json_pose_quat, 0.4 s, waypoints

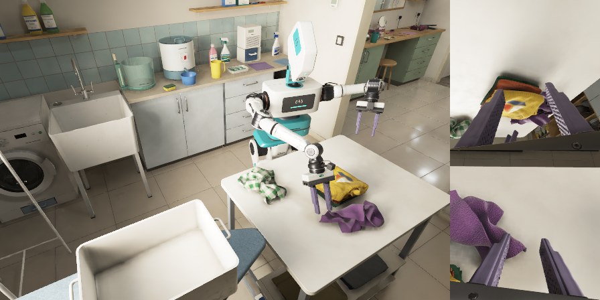R 752 -165 83, 53 3 -85, 6 -100 0, 48. L 426 255 203, 47 -32 -82, 64 76 7, 65. Base. Camera 1408 -749 952, -80 19 -57, 25 97 -3
{"right": {"position": [0.752, -0.165, 0.083], "rotation": [0.007, -0.961, -0.029, -0.275], "gripper": 0.048}, "left": {"position": [0.426, 0.255, 0.203], "rotation": [0.291, 0.338, 0.893, -0.069], "gripper": 0.065}, "base": [0.000, 0.000, 0.000]}

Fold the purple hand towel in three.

{"right": {"position": [0.756, -0.153, 0.022], "rotation": [0.009, -0.961, -0.033, -0.276]}, "left": {"position": [0.427, 0.255, 0.203], "rotation": [0.290, 0.338, 0.893, -0.069]}}
